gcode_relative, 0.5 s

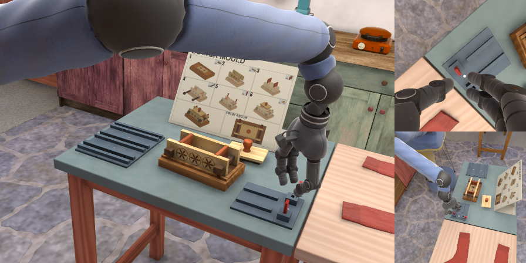R 446 -993 113, 12 7 -99, 77 63 13, 22, tips 0 -23 177, 15 21 178, -15 22 178. Base. Camera -415 -999 652, 85 26 -45, 32 -95 7

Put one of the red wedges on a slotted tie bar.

G91 G1 X-0.8 Y-1.3 Z-34.0 A0.1 B0.1 C0.7 S22.0
